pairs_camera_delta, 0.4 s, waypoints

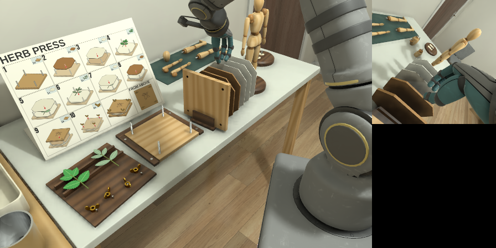R 104 -194 887, 2 79 61, 61 -50 61, 13, tips 13 27 105, 18 52 106, 3 52 105. Base. Camera 586, -2 -79 -61

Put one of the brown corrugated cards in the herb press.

position x=+0 y=+35 z=+23 rotation rx=-0.5 ry=+0.8 rz=+0.5 grip=-1 thumb thumb_x=+0 thumb_y=+0 thumb_z=+0 index index_x=+0 index_y=+0 index_z=+0 middle middle_x=+0 middle_y=-1 middle_z=+0 | base forward=+0 left=+0 turn_left=+0.0
